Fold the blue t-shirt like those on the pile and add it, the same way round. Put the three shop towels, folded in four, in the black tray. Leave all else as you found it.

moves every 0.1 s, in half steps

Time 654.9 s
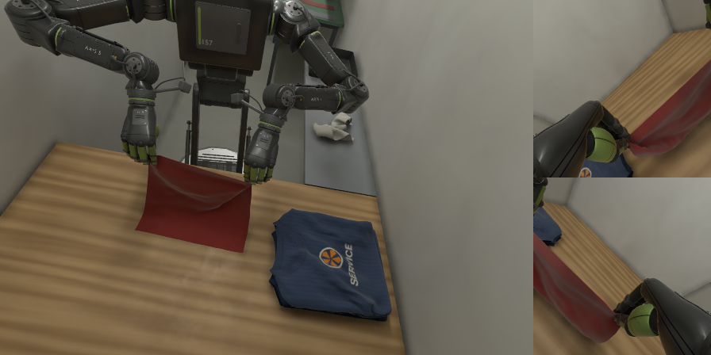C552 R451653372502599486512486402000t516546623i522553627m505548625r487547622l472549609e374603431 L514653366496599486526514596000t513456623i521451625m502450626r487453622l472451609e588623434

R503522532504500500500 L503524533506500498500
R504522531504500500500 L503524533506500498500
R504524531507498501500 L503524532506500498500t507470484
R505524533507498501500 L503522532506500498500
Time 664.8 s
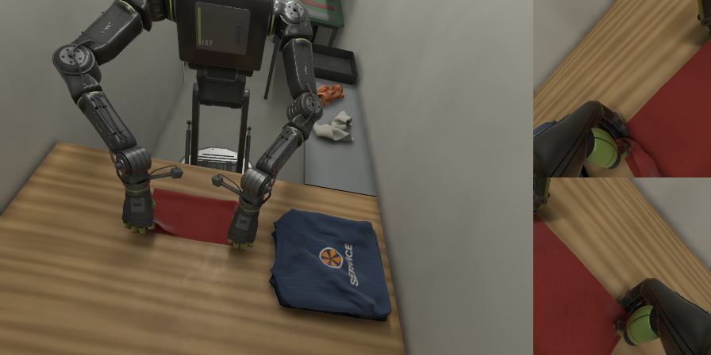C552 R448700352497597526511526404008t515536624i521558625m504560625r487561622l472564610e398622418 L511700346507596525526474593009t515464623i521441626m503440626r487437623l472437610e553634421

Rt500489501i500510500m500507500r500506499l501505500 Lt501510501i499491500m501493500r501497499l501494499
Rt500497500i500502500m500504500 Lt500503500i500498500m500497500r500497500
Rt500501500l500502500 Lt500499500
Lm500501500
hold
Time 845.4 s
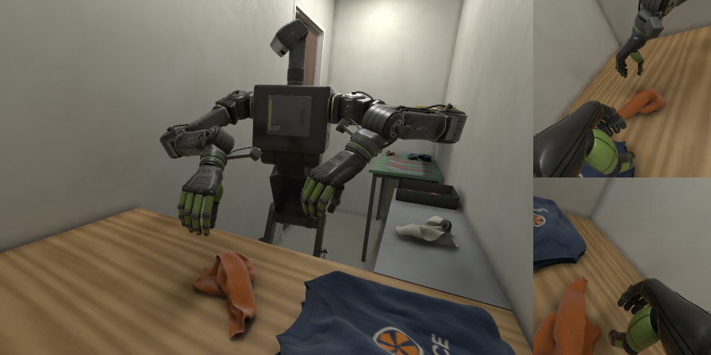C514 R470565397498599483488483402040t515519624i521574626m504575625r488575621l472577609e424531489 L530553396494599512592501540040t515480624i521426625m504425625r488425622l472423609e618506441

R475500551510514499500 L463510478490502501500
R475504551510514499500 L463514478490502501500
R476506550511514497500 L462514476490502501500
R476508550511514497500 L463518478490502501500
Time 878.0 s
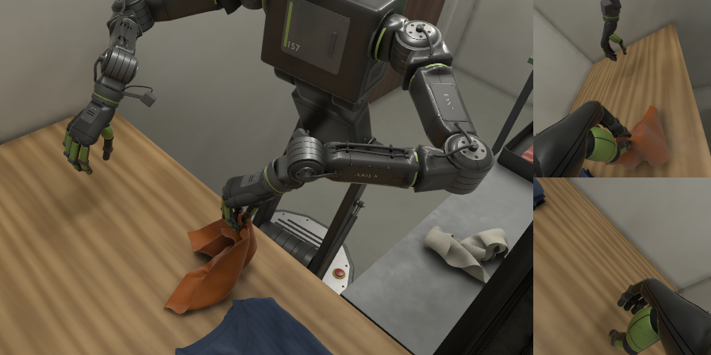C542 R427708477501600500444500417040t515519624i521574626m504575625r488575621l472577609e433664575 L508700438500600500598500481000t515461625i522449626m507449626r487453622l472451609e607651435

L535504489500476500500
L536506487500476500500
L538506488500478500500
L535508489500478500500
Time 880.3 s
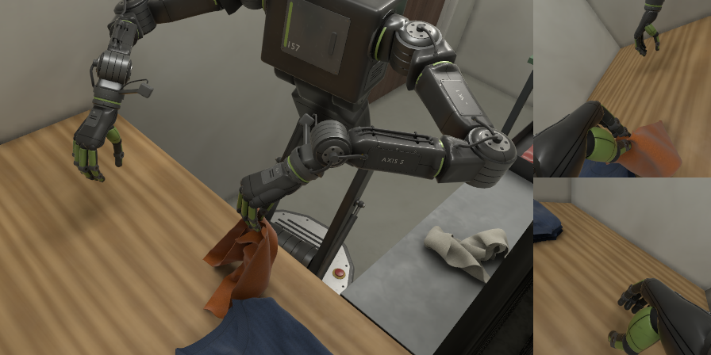C542 R436708472523596487448501415044t515518624i521576626m504577625r488576621l472578609e434667577 L514689429497600499599503511000t515461625i522449626m507449627r487453622l472451609e615647436

R521498490489496486500 L482458495499500502500
R521500490489498486500 L483458493500500504500e485478494
R522500489490496484500 L483458493e480480494
R522500489490496484500 L485460494498500504500
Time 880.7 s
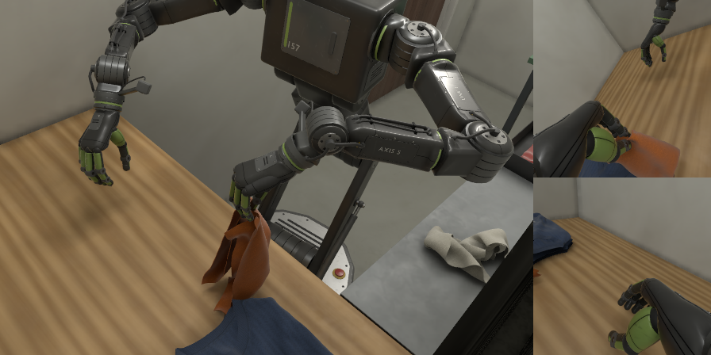C542 R440708469534592481450500413044t515518624i521576626m504577625r488576621l472578609e435669577 L510680428495600499599505511000t515461625i522449626m507449627r487453622l472451609e612643435

R522498489489496486500 L485460494498498504500
R522498489491498486500 L482458495500498504500
R522500489494498486500 L482458495500498504500
R522500489494496486500 L485458494500500504500
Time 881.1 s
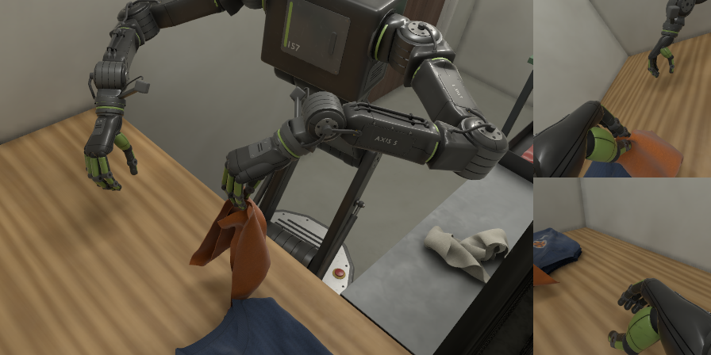C542 R445708466545586476452501412044t515518624i521576626m504577625r488576621l472578609e436671576 L506672426492600499599508512000t515461625i522450626m507449627r487453622l472451609e608640434

R523498487493496487500 L485458494498500504500
R523498487493496487500 L485458494498498504500
R523500487491496486500 L484458496499498506500
R522500489491496486500 L484458496
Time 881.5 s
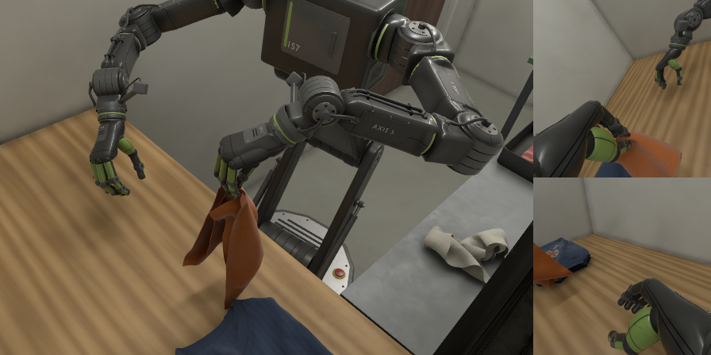C542 R450708463554580473455500411044t515518624i521576626m504577625r488576621l472578609e437673575 L502663425489599498599511513000t515461625i522450626m507449627r487453622l472451609e604638434

R522500489493496487500 L484460496500498504500
R521498486493498487500 L482458495499498506500
R523498487494498486500 L483458493
R523500487494496486500 L485458494498500504500e478478500
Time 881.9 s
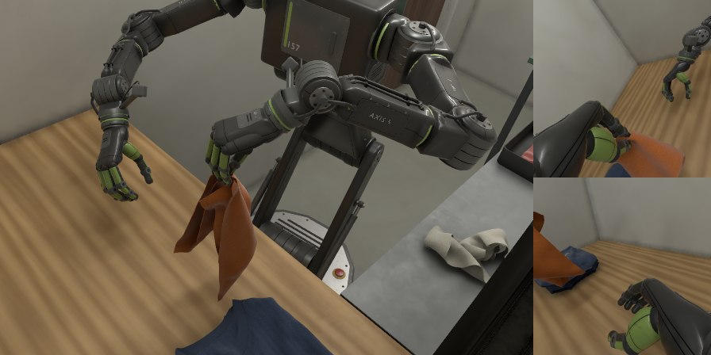C542 R455708460562572471457501410044t515518624i521576626m504577625r488576621l472578609e439676573 L498655423486599498598514513000t515461625i522450626m507449627r487453622l472451609e600635433

R520500488493496487500 L486462497498498504500e484478501
R519500490494498490500 L488466498500498504500
R515498492495498493500e504506493 L490472497
R512498495497498494500e504504493 L494478499498500504500
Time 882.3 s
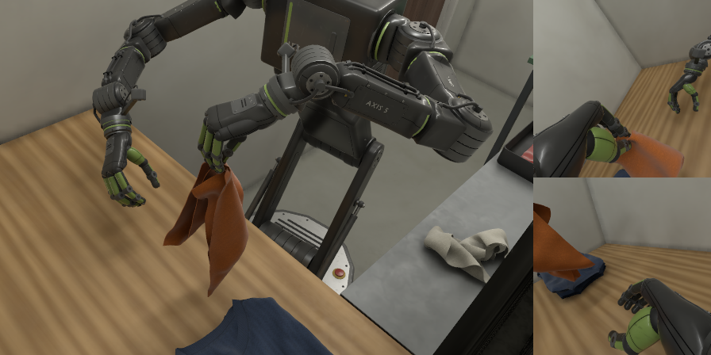C542 R459708457568566469459500409044t515518624i521576626m504577625r488576621l472578609e440679571 L494648422484599497598517514000t515461625i522450626m507449627r487453622l472451609e597631433

R507498499e503502495 L497488501
Re502502496 L501494503
hold
R502498501498500499500
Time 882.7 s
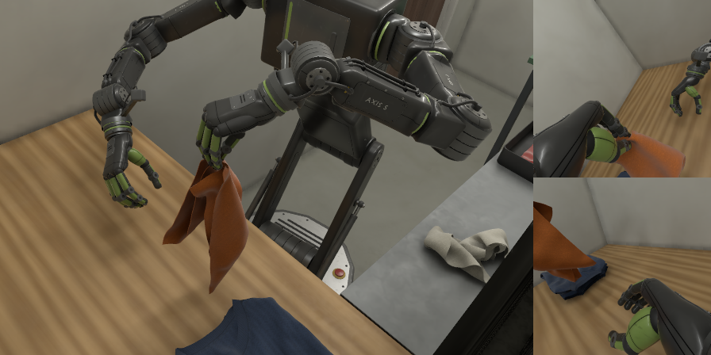C542 R459708457570565469460500409044t515518624i521576626m504577625r488576621l472578609e441679571 L494646422483598496597518514000t515461625i522450626m507449627r487453622l472451609e596630433

hold
R502498501500500500500
hold
hold
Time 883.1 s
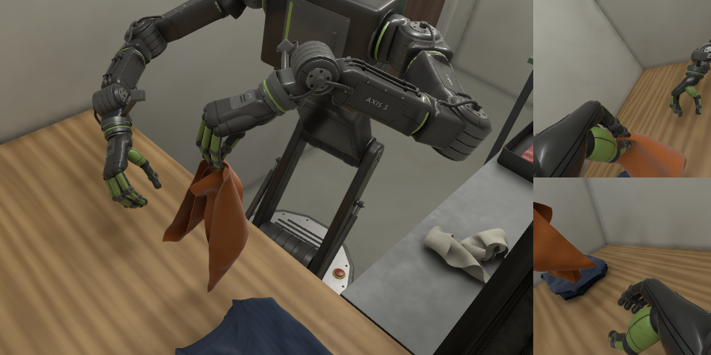C542 R459708457570564469460500409044t515518624i521576626m504577625r488576621l472578609e441680571 L494646422483598496597518514000t515461625i522450626m507449627r487453622l472451609e596630433

hold
hold
hold
hold
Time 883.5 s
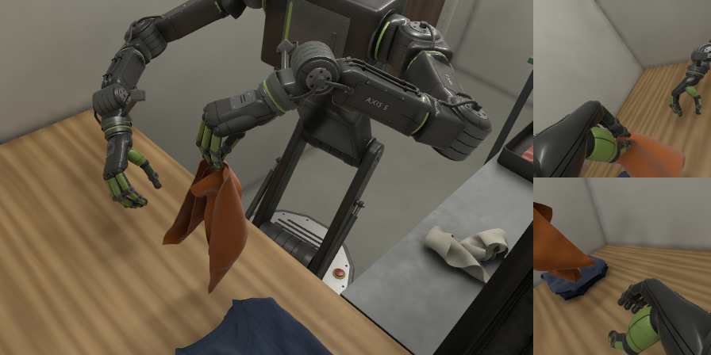C542 R459708457570564469460500409044t515518624i521576626m504577625r488576621l472578609e441679571 L494646422483598496597518514000t515461625i522450626m507449627r487453622l472451609e596630433

hold
hold
hold
hold
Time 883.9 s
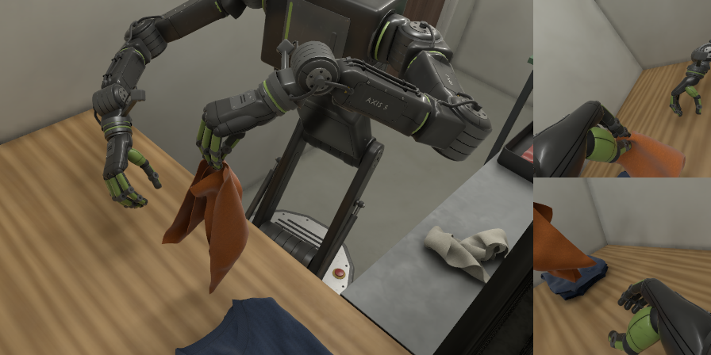C542 R459708457570564469460500409044t515518624i521576626m504577625r488576621l472578609e441679571 L494646422483598496597518514000t515461625i522450626m507449627r487453622l472451609e596630433

hold
hold
hold
hold
R504496502t500503500i500497500m500498500r500498500l500497500 L501500503500504500500
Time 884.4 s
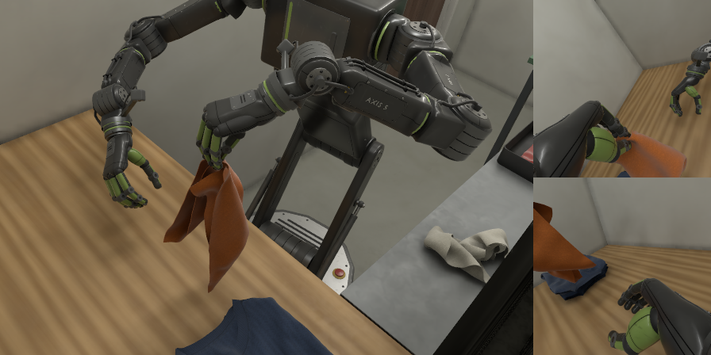C542 R459708457570564469460500409044t515518624i521576626m504577625r488576621l472578609e441679571 L494646422483598496597518514000t515461625i522450626m507449627r487453622l472451609e596630433

R503494504t500505500i500494500m500495500r500495500l500494500 L503500504502508501500
R504492505500502500500t500505500m500495500l500494500 L504500505502512501500
R504492505t500504500i500496500m500495500r500496500 L506500505500514500500
R506492505500502500500t501507499i500496499m500498499 L505502507500518500500
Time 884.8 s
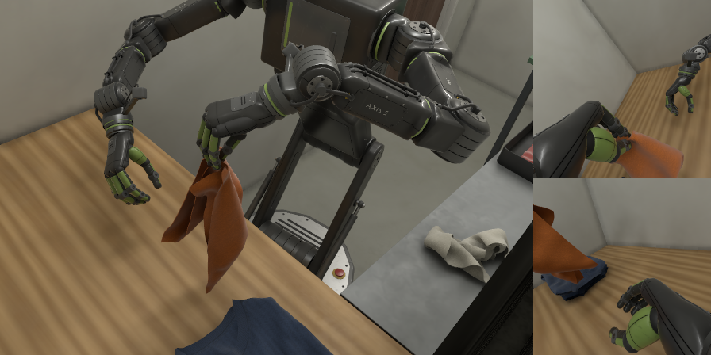C542 R460707458570564468459500409032t515523624i521570626m504570625r488571621l472572609e440679572 L494647423482598499598518505000t515461625i522450626m507449626r487453622l472451609e596632433

R503490506t500501500i500499500m500498500 L505502507501520503500
R503490506500502500500t500505499i500496499m500498500 L505504507501520503500
R505488507500502500500t500498500i500501500m500499500 L505502507500520500500
R505490507500502500500 L504502509500520500500
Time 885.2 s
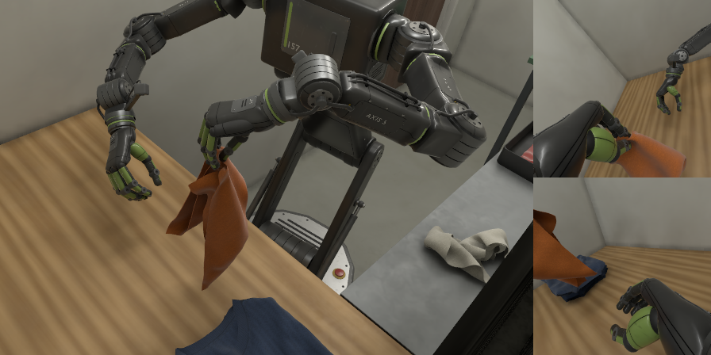C542 R460705459569564467457500410027t515526624i521568625m504569625r488570621l472572609e440678573 L495648424481598502598519489000t515461625i522450626m507450626r487453622l472451609e595634433

R505490507500504500500t500497501 L504502509502520501500
R505490507 L505502507502522501500
R505490507 L505502507501520503500
R505492507500502500500 L505502507499520502500
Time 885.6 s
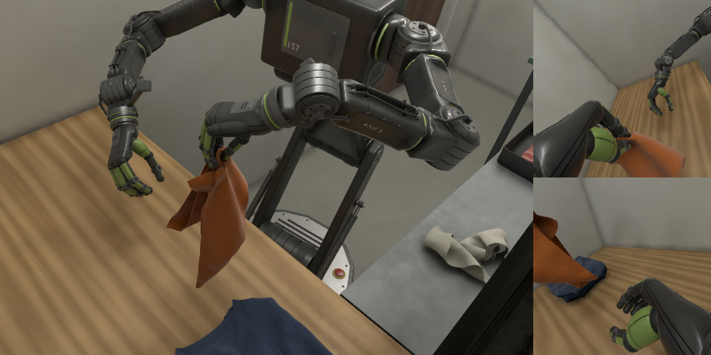C542 R461703460569564466456500410030t515524624i521569625m504569625r488570621l472572609e439677575 L496649426481598505595520475000t515461625i522450626m507450626r487453622l472451609e594636433

R505492507 L507502508500520500500
R507490508500502500500 L506502510502520501500
R507490508499502502500 L504504509502520501500
R505492507500504500500 L505502507500522500500
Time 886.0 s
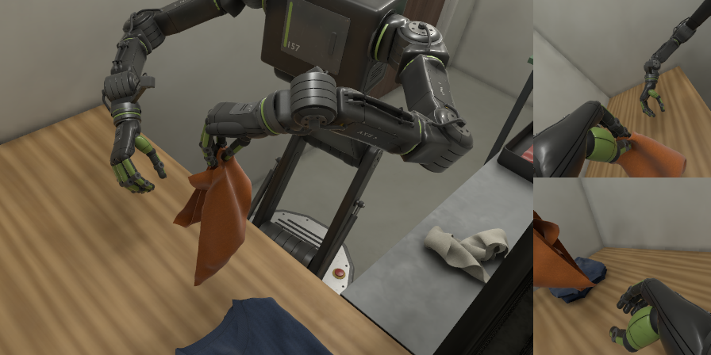C542 R462702461568564465454500411030t515524625i521569625m504569625r488570621l472572609e439677577 L496650427481598509590521463000t515461625i522450626m507450626r487453622l472451609e591638433

R505492507 L505502507500522500500
R505492507500502500500 L504504509501520503500
R507492508499502502500 L506504510501520503500
R508492506500502500500 L506502510502520501500e487498502
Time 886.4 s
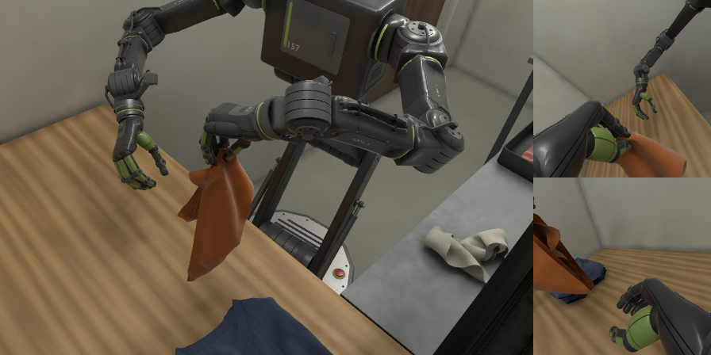C542 R463701463567564463452500412030t515524625i521569625m504569625r488570621l472572609e439676578 L497651429482598512582522447000t515461625i522450626m507450626r487453622l472451609e588639434

R507492508500504500500 L506502510500520500500
R507492508 L505502507500520500500
R506492510500502500500 L504502509502520501500
R507492508500502500500 L504504509502520501500t505463481
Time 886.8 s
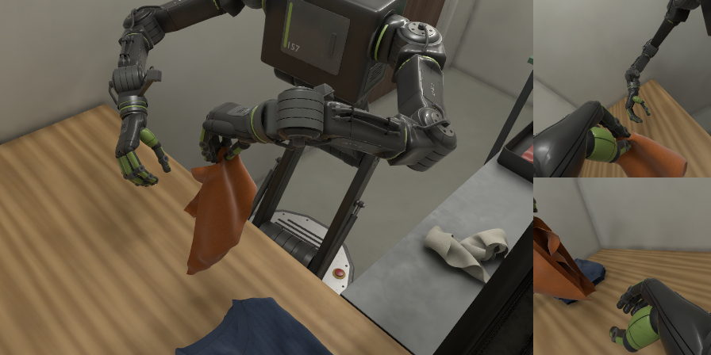C542 R464700464567564462450500413030t515524625i521569625m504569625r488570621l472572609e438676580 L498652431483597516573523436000t515461625i522450626m507450626r487453622l472451609e584638434

R507494508500504500500 L506504510502520501500
R507494508 L506502510502522501500
R509492509500502500500 L506502510499520502500
R507494508500502500500 L506502510499518502500
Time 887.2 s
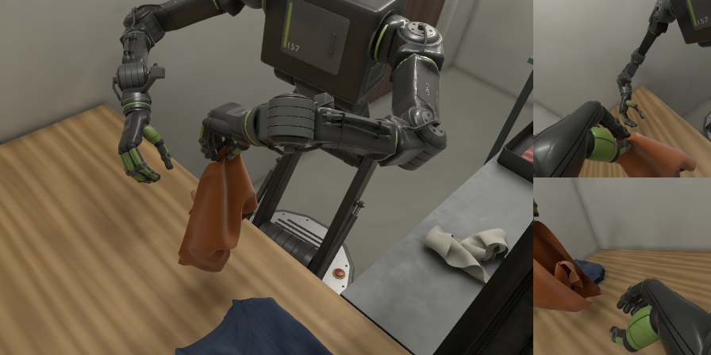C542 R465699466566564461449500414030t515524625i521569625m504569625r488570621l472572609e438676582 L499653433485597518562524426000t515461625i522450626m507450626r487453622l472451609e580639435

R507494508500502500500 L507502508500518500500
R505496507 L505502507502514501500
R506496505500502500500 L503500506502510501500
hold
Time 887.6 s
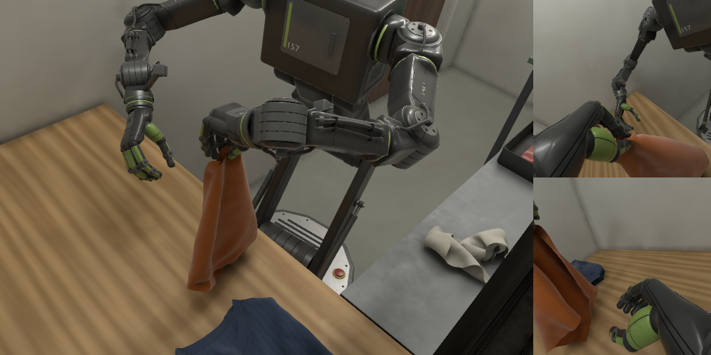C542 R466698467565564460447500415030t515524625i521569625m504569625r488570621l472572609e438676583 L499654434486597521555525420000t515461625i522450626m507450626r487453622l472451609e577639436

hold
hold
hold
hold
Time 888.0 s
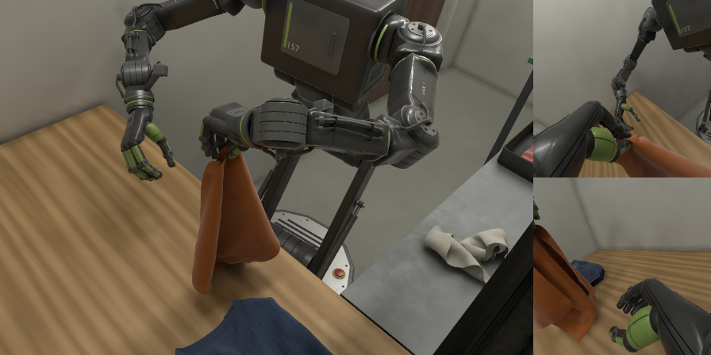C542 R466698467565564460447500415030t515524625i521569625m504569625r488570621l472572609e438676583 L499654434486597521555525420000t515461625i522450626m507450626r487453622l472451609e577639436

hold
hold
hold
hold
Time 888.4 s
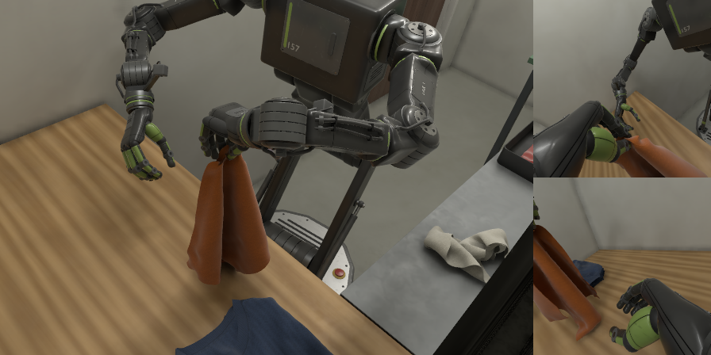C542 R466698467565564460447500415030t515524625i521569625m504569625r488570621l472572609e438676583 L499654434486597521555525420000t515461625i522450626m507450626r487453622l472451609e577639436

hold
hold
hold
hold
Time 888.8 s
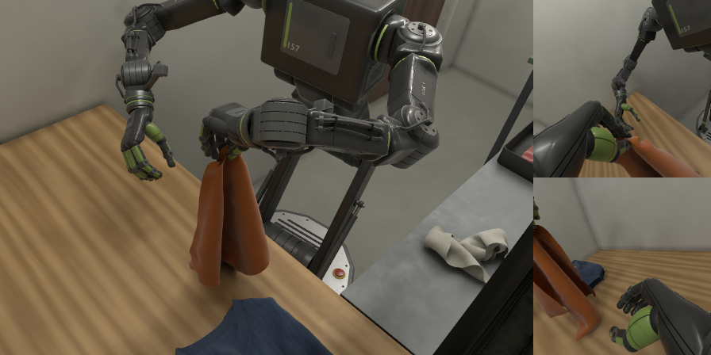C542 R466698467565564460447500415030t515524625i521569625m504569625r488570621l472572609e438676583 L499654434486597521555525420000t515461625i522450626m507450626r487453622l472451609e577639436

hold
hold
hold
hold
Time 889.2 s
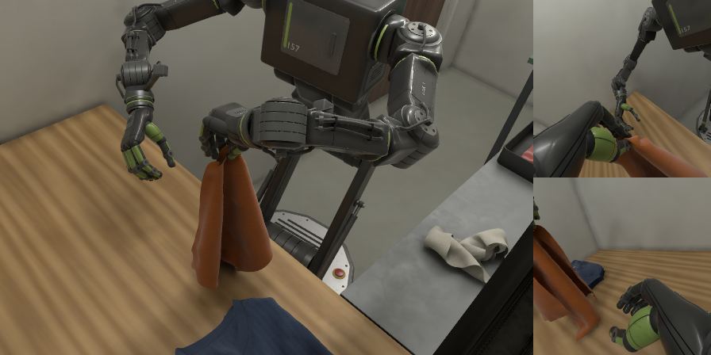C542 R466698467565564460447500415030t515524625i521569625m504569625r488570621l472572609e438676583 L499654434486597521555525420000t515461625i522450626m507450626r487453622l472451609e577639436

hold
hold
hold
hold
